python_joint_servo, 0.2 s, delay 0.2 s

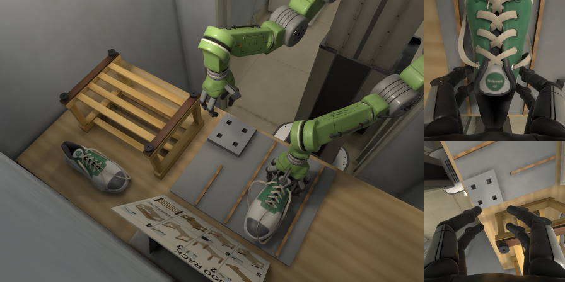R joints 14 -37 87 68 106 164 108, 409 -279 234, 0 0 -100, 96 -27 0, 44, tips 18 -30 147, 18 30 147, -18 30 147, -18 -29 146. L joints -28 -14 51 64 137 116 -100, 464 12 88, 14 1 -99, 1 -100 -1, 71, tips 19 46 147, 18 -40 146, -18 -42 147, -18 43 146. Torso joints 823. Base. Camera 878 60 1024, -38 -31 -87, -57 82 -4
right.servo_j([0.244, -0.651, 1.523, 1.188, 1.856, 2.854, 1.880])
right.gripper.move(0.044)
right.move_thumb(0.018, -0.030, 0.147)
right.move_index(0.018, 0.030, 0.147)
right.move_middle(-0.018, 0.030, 0.147)
right.move_ring(-0.018, -0.029, 0.146)
left.servo_j([-0.494, -0.252, 0.896, 1.126, 2.395, 2.020, -1.752])
left.gripper.move(0.071)
left.move_thumb(0.019, 0.046, 0.147)
left.move_index(0.018, -0.040, 0.146)
left.move_middle(-0.018, -0.042, 0.147)
left.move_ring(-0.018, 0.043, 0.146)
torso.move(0.823)
base.move(0.000, 0.000, 0.000)

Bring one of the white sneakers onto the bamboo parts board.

left.servo_j([-0.479, -0.249, 0.833, 1.126, 2.445, 1.921, -1.711])
left.gripper.move(0.056)
left.move_thumb(0.019, 0.024, 0.144)
left.move_index(0.018, -0.005, 0.136)
left.move_middle(-0.018, -0.008, 0.139)
left.move_ring(-0.018, 0.007, 0.138)
